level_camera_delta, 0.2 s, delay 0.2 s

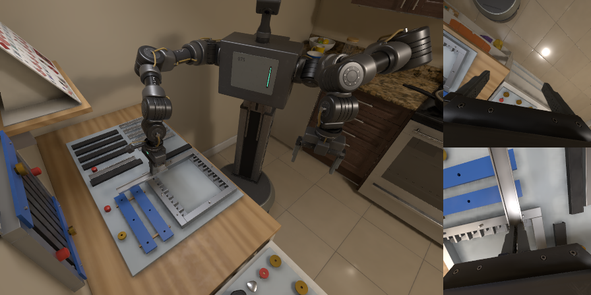R -250 680 607, -14 98 -10, -65 -2 76, 4. L 319 501 501, 0 100 0, 91 0 -41, 110. Base. Camera 1621, 3 66 75, 100 -4 0

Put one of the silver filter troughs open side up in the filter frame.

R607500476501500501505 L500500500500500500500 B500500500
